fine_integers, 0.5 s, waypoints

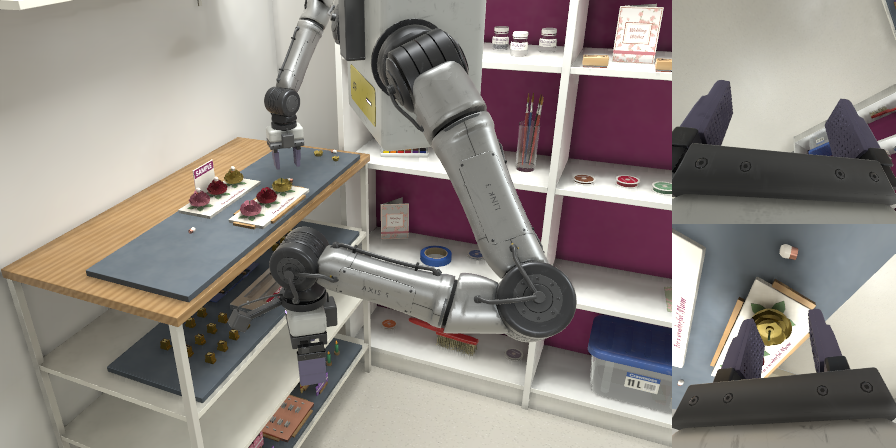R 193 -518 99, 0 0 -100, -100 -10 0, 46. L 265 363 111, 0 0 -100, 0 -100 0, 94. Base. Camera 347 1169 742, -15 -88 -45, -98 19 -4
19339,-51777,9895,23276,-21074,0,4626,26484,36264,11148,31405,-3,-11,9400,0,0,0

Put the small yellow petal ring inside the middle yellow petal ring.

19470,-51647,9876,23281,-21084,0,4626,26635,36206,11303,31416,-2,-2,9400,6215,-4638,-2378
